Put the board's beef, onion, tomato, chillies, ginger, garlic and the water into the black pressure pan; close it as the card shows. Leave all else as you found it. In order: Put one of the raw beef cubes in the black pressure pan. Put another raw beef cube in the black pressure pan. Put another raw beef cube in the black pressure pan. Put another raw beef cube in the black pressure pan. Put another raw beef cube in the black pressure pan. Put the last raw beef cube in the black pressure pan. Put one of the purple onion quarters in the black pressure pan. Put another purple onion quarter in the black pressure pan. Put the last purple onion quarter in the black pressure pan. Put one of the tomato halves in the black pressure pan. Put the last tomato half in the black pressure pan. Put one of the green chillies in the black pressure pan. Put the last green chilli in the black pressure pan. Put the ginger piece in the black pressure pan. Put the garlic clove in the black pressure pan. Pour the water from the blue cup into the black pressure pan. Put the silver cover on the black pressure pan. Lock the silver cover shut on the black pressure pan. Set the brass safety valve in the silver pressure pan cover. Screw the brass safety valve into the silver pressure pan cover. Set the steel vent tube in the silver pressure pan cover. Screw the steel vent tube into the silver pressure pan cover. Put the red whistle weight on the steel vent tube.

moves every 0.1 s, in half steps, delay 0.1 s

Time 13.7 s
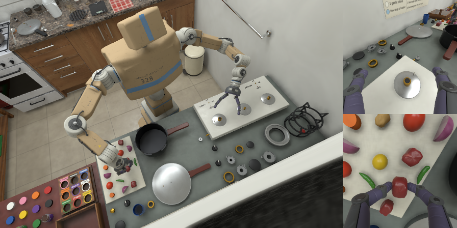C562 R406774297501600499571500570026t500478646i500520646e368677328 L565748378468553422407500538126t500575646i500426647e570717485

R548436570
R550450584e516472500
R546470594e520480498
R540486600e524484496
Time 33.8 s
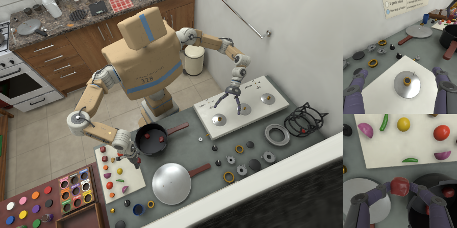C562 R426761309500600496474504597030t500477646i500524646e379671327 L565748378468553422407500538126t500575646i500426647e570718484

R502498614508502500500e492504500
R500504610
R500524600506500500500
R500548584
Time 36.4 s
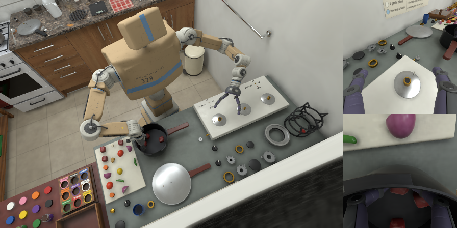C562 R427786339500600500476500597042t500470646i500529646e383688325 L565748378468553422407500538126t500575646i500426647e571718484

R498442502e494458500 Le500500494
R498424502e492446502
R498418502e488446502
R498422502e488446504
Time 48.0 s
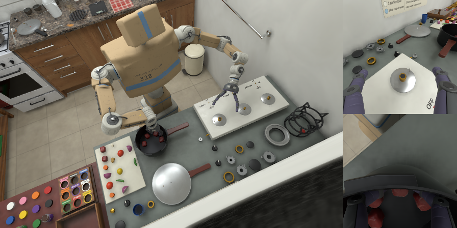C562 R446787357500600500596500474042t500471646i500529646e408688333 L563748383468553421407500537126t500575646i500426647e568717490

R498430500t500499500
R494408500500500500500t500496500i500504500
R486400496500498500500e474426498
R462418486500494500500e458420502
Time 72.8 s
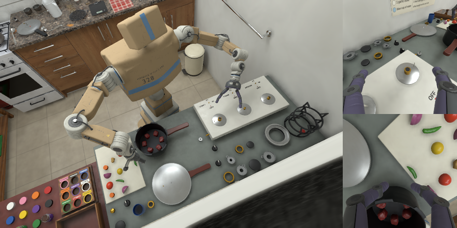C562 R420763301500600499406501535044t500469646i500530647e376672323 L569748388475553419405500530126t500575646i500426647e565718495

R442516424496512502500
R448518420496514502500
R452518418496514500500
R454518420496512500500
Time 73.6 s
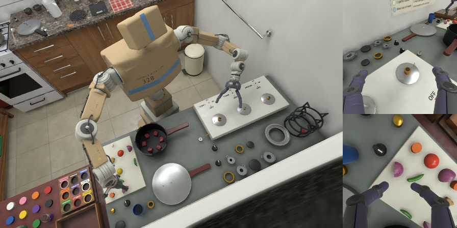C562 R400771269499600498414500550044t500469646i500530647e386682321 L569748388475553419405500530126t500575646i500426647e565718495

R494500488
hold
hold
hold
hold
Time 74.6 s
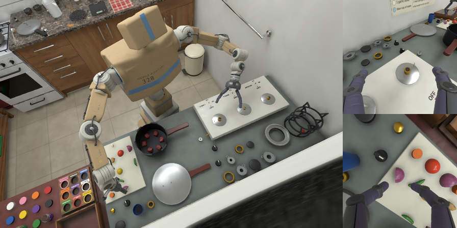C562 R400771267498600496414501551044t500469646i500530647e387683321 L569748388475553419405500530126t500575646i500426647e565718495

R498508506500502500500
R498520506
R498536506502504500500
R500548506
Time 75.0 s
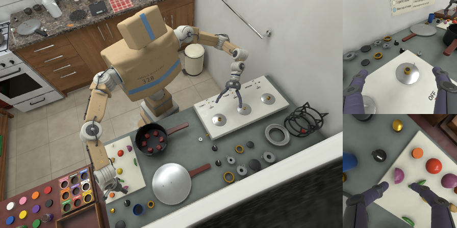C562 R400776268498600497415500553044t500469646i500530647e389686321 L569748388475553419405500530126t500575646i500426647e565718495

R500550504500502500500
R498544504
R498532504
R500520504
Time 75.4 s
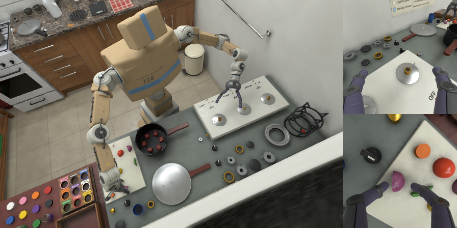C562 R400786268498600497415500553044t500469646i500530647e393694321 L569748388475553419405500530126t500575646i500426647e565718495

R498508504
hold
Rt500504500i500495500
hold
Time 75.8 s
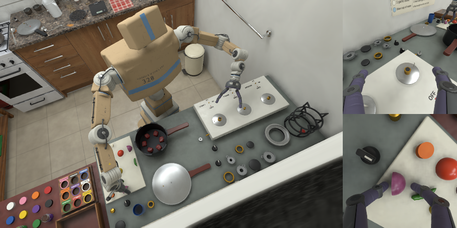C562 R400788268498600497415500553043t500470646i500529646e393695321 L569748388475553419405500530126t500575646i500426647e565718495

Rt500504500
Rt500504500i500495500
Rt500504500i500496500
Rt500504500i500496500
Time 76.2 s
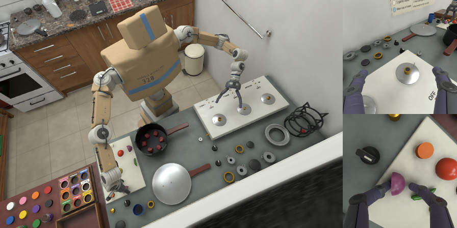C562 R400788268498600497415500553032t500476646i500524646e393695321 L569748388475553419405500530126t500575646i500426647e565718495

Rt500504500i500496500
Rt500504500i500496500
Rt500504500i500496500
Rt500504500i500496500
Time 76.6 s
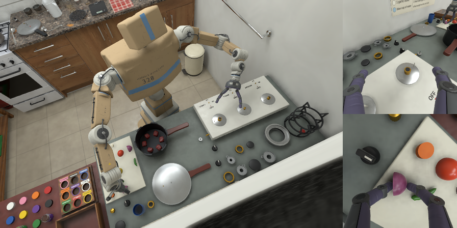C562 R400788268498600497415500553023t500481646i500520647e393695321 L569748388475553419405500530126t500575646i500426647e565718495

Rt500499500i500499500
Rt500502499i500494498
Rt500506498i500489497
Rt500508497i500488496
hold
Rt500509497i500489496
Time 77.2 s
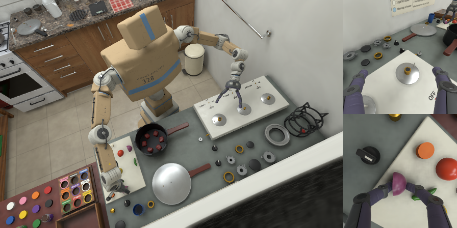C562 R400788268498600497415500553020t500481645i500518646e393695321 L569748388475553419405500530126t500575646i500426647e565718495

hold
hold
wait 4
R498486504
R498470506
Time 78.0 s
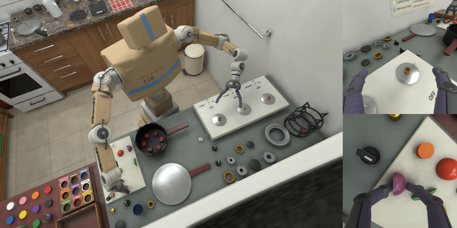C562 R400788268498600497415500553020t500482645i500518646e393694321 L569748388475553419405500530126t500575646i500426647e565718495

R500446508
R504426516
R518428542502500500500
R532440566502498500500
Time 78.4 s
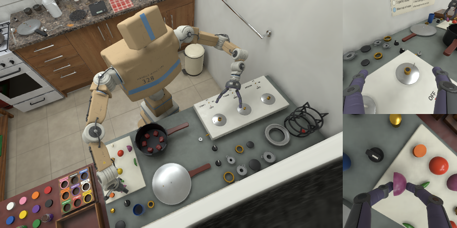C562 R401776270498600497415500553020t500482645i500518646e384683321 L569748388475553419405500530126t500575646i500426647e565718495

R542454580502496498500
R548464588502496498500
R548470590502496500500e480478506
R546472590504496500500e496474504
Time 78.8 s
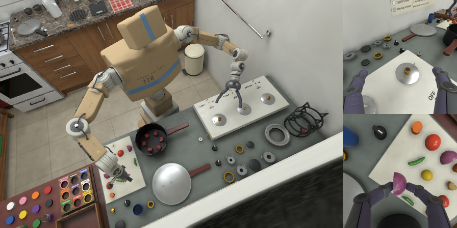C562 R410767287499600496414501551020t500482645i500518646e374677323 L569748388475553419405500530126t500575646i500426647e565718495

R548474592504496500500e506472502
R548476592504496500500e516474500
R546482596504496500500e522480498
R544490598504496500500
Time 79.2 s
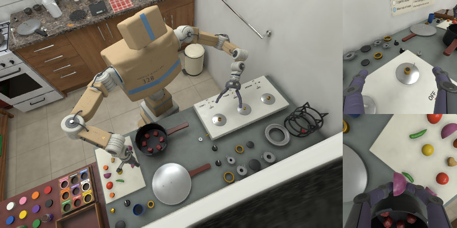C562 R421761306499600497412501548020t500482645i500518646e375672323 L569748388475553419405500530126t500575646i500426647e565718495

R544496598504496500500e538486494
R544500598504496498500e550480496
R544500598504496498500
R542500598504496500500
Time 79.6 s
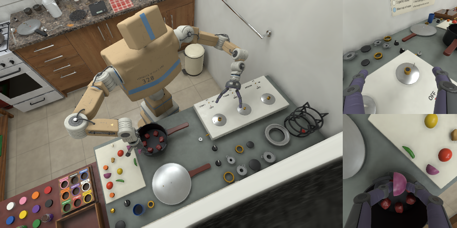C562 R430761326500600498411501545020t500482645i500518646e384668323 L569748388475553419405500530126t500575646i500426647e565718495

R542498598504496500500
R542500594504496500500
R540506592504496500500
R536518588502496500500e592506512
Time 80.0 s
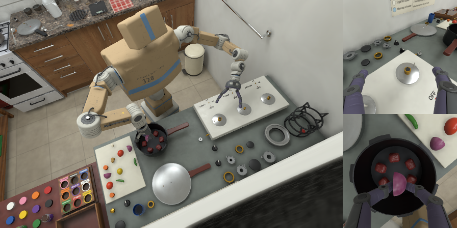C562 R440761346500600499410500543020t500482645i500518646e402668323 L569748388475553419405500530126t500575646i500426647e565718495

R526548564
R512574532502498498500
R502576514
R496562504
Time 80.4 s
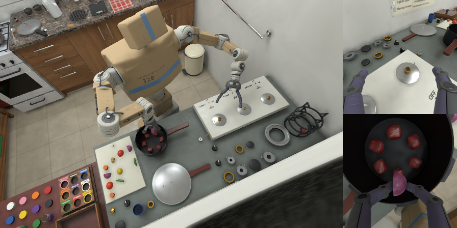C562 R445773358500600500409500541020t500482645i500518646e414678324 L569748389475553419405500530126t500575646i500426647e565718495

R496540500
R498526500
R498512500
hold
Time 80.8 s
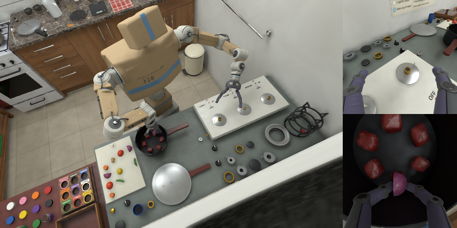C562 R445782358500600500409500541020t500482645i500518646e415684324 L569748389475553419405500530126t500575646i500426647e565718495

hold
hold
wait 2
R498498498
hold
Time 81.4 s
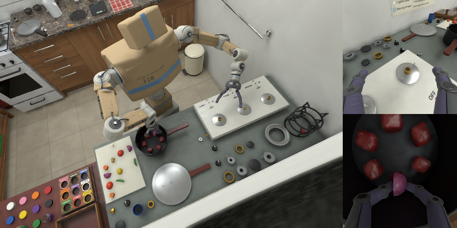C562 R445782358500600500409500541020t500482645i500518646e414684324 L569748388475553419405500530126t500575646i500426647e565718495

hold
hold
Rt500504499i500494498
Rt500501500i500499500
Rt500498500i500502500
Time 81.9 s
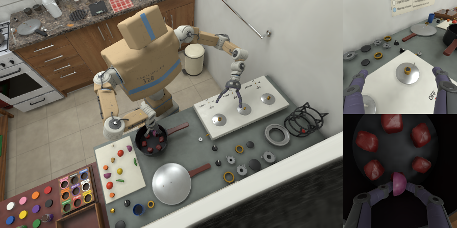C562 R445782358500600500409500541021t500481645i500519646e414684324 L569748388475553419405500530126t500575646i500426647e565718495

Rt500496500i500504500
Rt500496500i500504500
hold
Rt500497500i500503500
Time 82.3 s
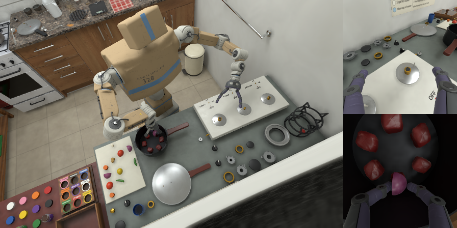C562 R445782358500600500409500541029t500477646i500523646e414684324 L569748388475553419405500530126t500575646i500426647e565718495

hold
R498490500i500502500
R496478500t500499500
R496454500
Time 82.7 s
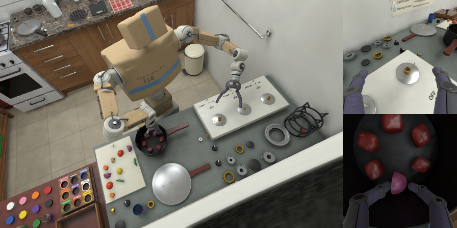C562 R445780358500600500409500541033t500475645i500525646e414683324 L569748388475553419405500530126t500575646i500426647e565718495

R498426500
R484418488500506500500t500495500i500504500
R462430464500512502500
R442456440500518502500
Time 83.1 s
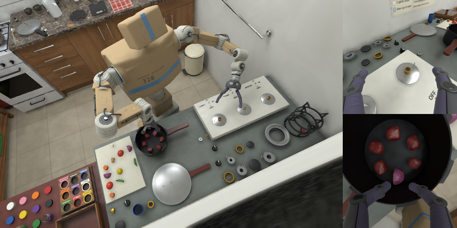C562 R442765354500600500410501545040t500471646i500527646e406671323 L569748389474553419405500530126t500575646i500426647e565718495

R428480426500524500500
R422494422500526500500
R422498422500526502500
R422498422500524502500
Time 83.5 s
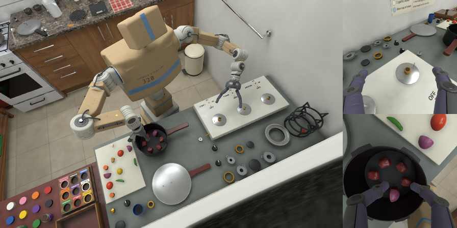C562 R426762337500600500420500560042t500470646i500529646e379672323 L569748388475553419405500530126t500575646i500426647e565718495

R424498422500524500500
R424500422498526500500e418514524
R424502424498526502500e436508524
R426514426498524502500
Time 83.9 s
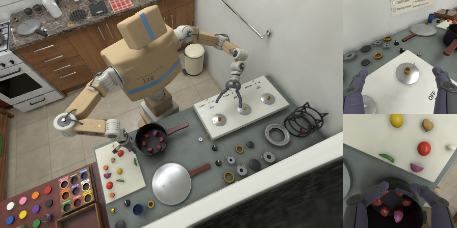C562 R410763320501600501433500574042t500470646i500529646e360675328 L569748388475553419405500530126t500575646i500426647e565718495

R428534434498522502500
R426538438498522502500
R420528438498524500500
R416514438498526500500
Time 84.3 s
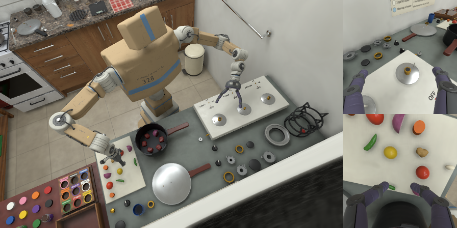C562 R393770306501600501447499585042t500470646i500529646e352680332 L569748388475553419405500530126t500575646i500426647e566718495

R412506434498526502500
R414502436498526502500
R422500440498524502500e506496496
R438498452496518502500
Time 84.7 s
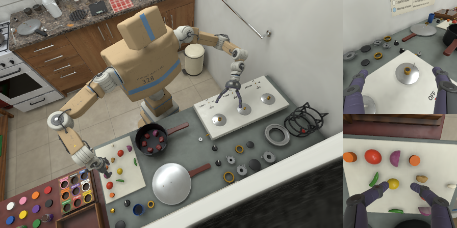C562 R375772292501600502464499593042t500470646i500529646e349681334 L569748388475553419405500530126t500575646i500426647e566718495

R458496466496512502500
R476498484498508502500
hold
hold
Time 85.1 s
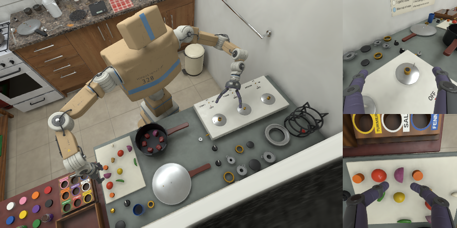C562 R369772287500600500471500596042t500470646i500529646e350681333 L569748388475553419405500530126t500575646i500426647e565718495

hold
R500496502
R500498502
R502506502500502500500t500503500i500495499
R502518500500504500500i500498500
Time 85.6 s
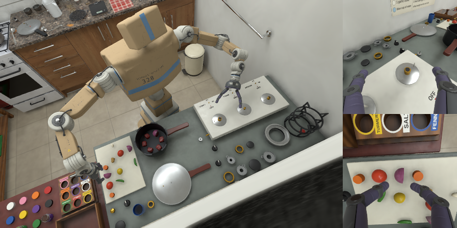C562 R369772287500600500471500596042t500470646i500529646e351681333 L569748388475553419405500530126t500575646i500426647e565718495

R502534500500506500500i500496500
R504546500500506500500t500499501i500501501
R502548500t500500501
R500544502i500501500
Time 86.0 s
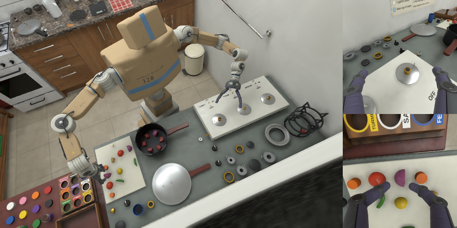C562 R369781287500600501475499597038t500472646i500526647e354685331 L569748388475553419405500530126t500575646i500426647e565718495

R498532502t500501500
R500522502
R502508502498500500500
R500500504
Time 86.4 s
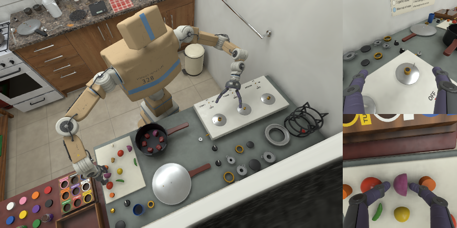C562 R369788286500600500475499597037t500473646i500527646e356687330 L569748388475553419405500530126t500575646i500426647e565718495

hold
Rt500505500i500496500
hold
Rt500505500i500496500
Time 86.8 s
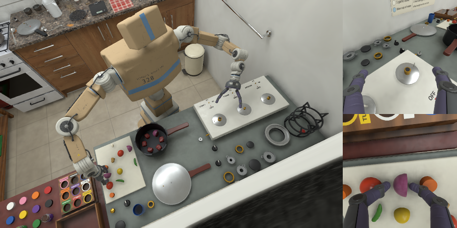C562 R369788287500600500475500597034t500475646i500525646e355687330 L569748388475553419405500530126t500575646i500426647e565718495

Rt500505500i500496500
Rt500505500i500496500
R500498502t500505500i500496500
Rt500505500i500496500
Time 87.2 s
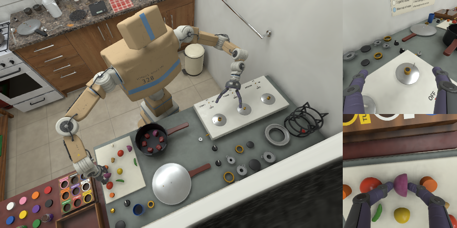C562 R369788286500600500475500597024t500481646i500521646e355687330 L569748388475553419405500530126t500575646i500426647e565718495

Rt500502499i500497499
Rt500505498i500492498
Rt500508497i500488496
Rt500509497i500487496
Rt500509497
Rt500509497i500487496
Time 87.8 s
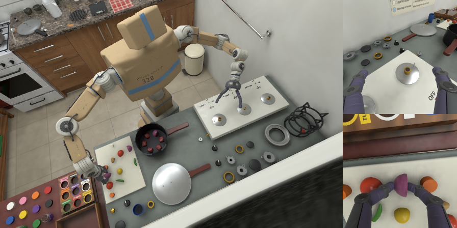C562 R369788287500600500475500597020t500482646i500518646e355687330 L569748388475553419405500530126t500575646i500426647e565718495

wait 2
R500486502
R500468504
R504442506
R514426514
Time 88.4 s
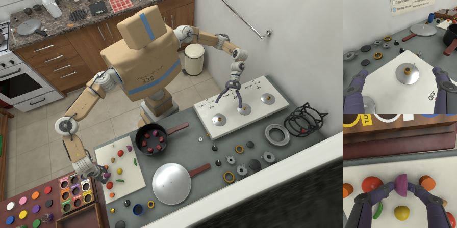C562 R369784287500600500475500597020t500482646i500518646e353685331 L569748388475553419405500530126t500575646i500426647e565718495

R542436534
R566456552
R578474562
R582486566
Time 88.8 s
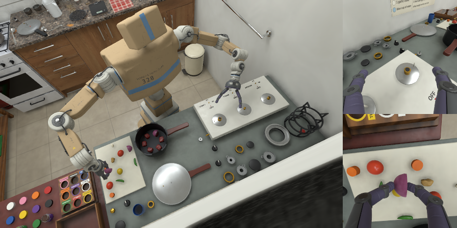C562 R380772294500600499475501597020t500482646i500518646e350682334 L569748388475553419405500530126t500575646i500426647e565718495

R584490566
R584486566
R578470564
R574454560e538468480
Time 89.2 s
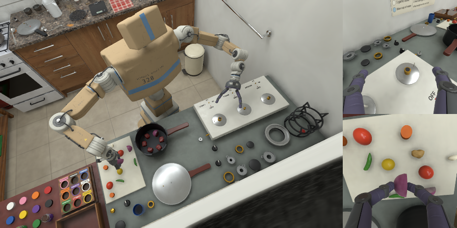C562 R398769308499600499475501597020t500482646i500518646e355680330 L569748388475553419405500530126t500575646i500426647e565718495

R578456558e554460476
R582466556e568456474
R588480558e586460474
R590492558e596470476
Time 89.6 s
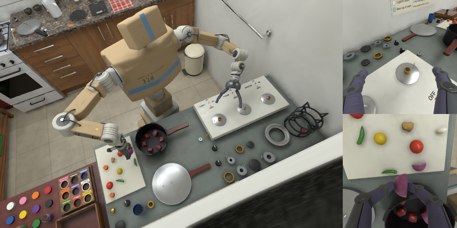C562 R415761320500600499475501597020t500482646i500518646e369671325 L569748388475553419405500530126t500575646i500426647e566718495

R590498556
R590498556502502498500
R590496556
R588498554
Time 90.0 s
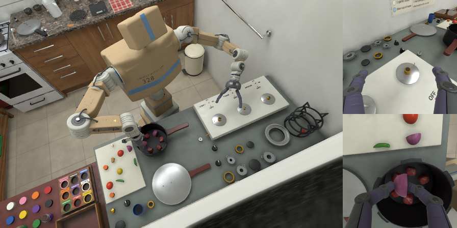C562 R435761332499600500475500597020t500482646i500518646e391669322 L569748388475553419405500530126t500575646i500426647e566718495

R590504556
R582514552
R560544538
R534572522e556546508
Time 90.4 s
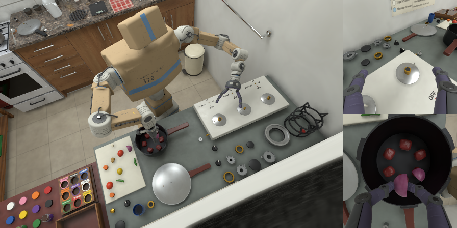C562 R454764343499600500475500597020t500482646i500518646e412672325 L569748388475553419405500530126t500575646i500426647e565718495

R512576508e526554500
R500562500e510554498
R494544500
R496526500
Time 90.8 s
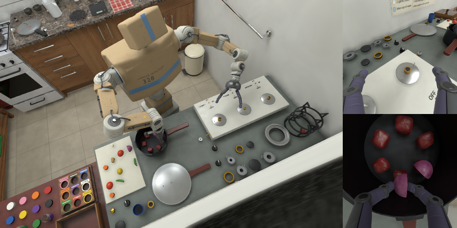C562 R457779345499600500476500597020t500482646i500518646e416682325 L569748388475553419405500530126t500575646i500426647e565717495

R496514500
hold
hold
hold
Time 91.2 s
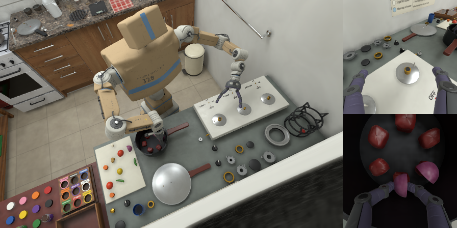C562 R457782345500600500475500597020t500482646i500518646e416684325 L569748389475553419405500530126t500575646i500426647e565718495

Rt500505499i500494498
Rt500499500i500499500
Rt500498500i500502500
Rt500496500i500504500
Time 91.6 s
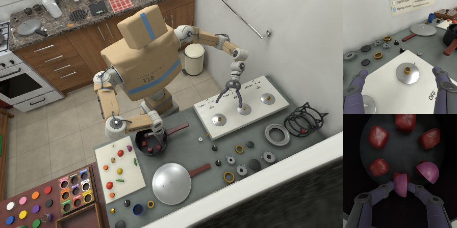C562 R457782345500600500475500597023t500480646i500519647e416684325 L569748388475553419405500530126t500575646i500426647e565718495

Rt500496500i500505500
Ri500503500
hold
hold
R498492500
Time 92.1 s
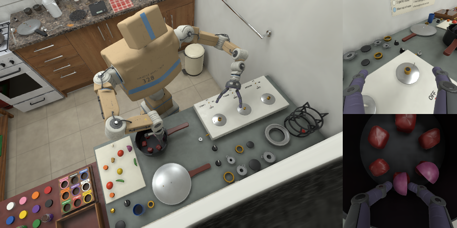C562 R457782345500600500475500597030t500476646i500523647e416684325 L569748388475553419405500530126t500575646i500426647e565718495

R498480500
R496460502i500501500
R496436502
R484422498500506500500t500496500i500503500
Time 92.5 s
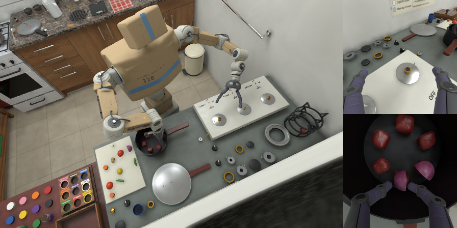C562 R457774345500600500476500597031t500476646i500524647e415678324 L569748388474553419405500530126t500575646i500426647e565718495

R460426492500520500500i500503500e458442496
R434448486500536500500e434446492
R412474480502548500500e414472490
R400492478502554502500
